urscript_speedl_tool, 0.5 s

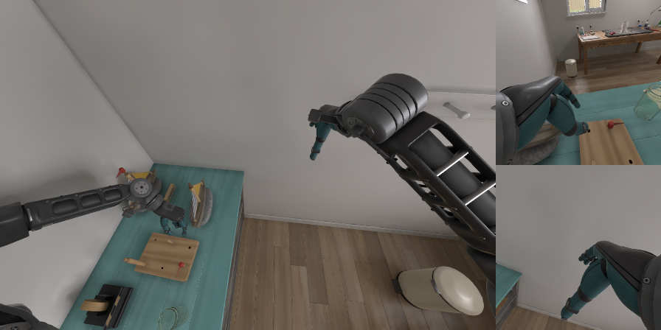R 184 324 335, -8 99 12, 22 -10 97, 96, tips 15 -12 123, 21 106 124, 4 106 125, -13 107 122. L -280 684 177, 1 88 -47, -100 -1 -3, 21, tips 15 -22 124, 15 -72 126, 6 -44 74, -10 -40 66. Base. Camera 855, 0 80 60, 100 0 0

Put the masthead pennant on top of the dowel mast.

speedl(in_tool([0.000, 0.000, 0.000, 0.00, 0.00, 0.00]), a=5) # right
rq_move(0) # right
set_thumb([0.000, 0.000, 0.000]) # right
set_index([0.000, 0.000, 0.000]) # right
set_middle([0.000, 0.000, 0.000]) # right
set_ring([0.000, 0.000, 0.000]) # right
speedl(in_tool([0.009, 0.004, 0.187, 0.08, 0.57, -0.08]), a=5) # left
rq_move(200) # left
set_thumb([0.000, 0.000, 0.000]) # left
set_index([0.000, 0.000, 0.000]) # left
set_middle([0.000, 0.000, 0.000]) # left
set_ring([0.000, 0.000, 0.000]) # left
set_base([0.000, 0.000, 0.000])
